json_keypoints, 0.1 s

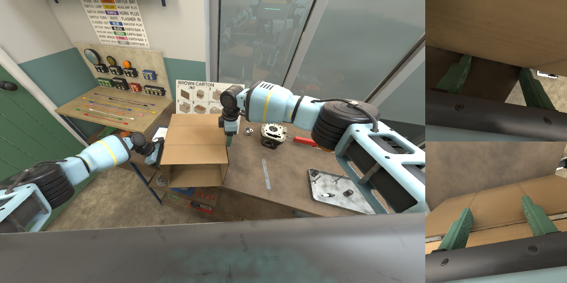R 558 -93 180, 1 1 -100, -100 0 -1, 70. L 545 212 18, 2 -52 -85, -100 -2 -1, 70. Base. Head -3 47. Camera 105 -3 652, 67 -3 -74, -5 -100 0
{"right": {"points": [557.0, -94.1, 300.0, 603.1, -92.7, 180.4, 512.9, -92.5, 179.7]}, "left": {"points": [542.2, 274.9, 119.9, 499.8, 211.3, 17.1, 589.4, 213.3, 18.0]}, "base": [0.0, 0.0, 0.000], "head": [-0.046, 0.829]}

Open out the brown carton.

{"right": {"points": [556.5, -54.3, 291.0, 603.0, -52.7, 171.6, 512.7, -52.4, 170.6]}, "left": {"points": [541.5, 281.7, 117.8, 499.8, 213.7, 17.6, 589.4, 215.7, 19.0]}, "base": [0.0, -0.1, 0.000], "head": [-0.046, 0.827]}
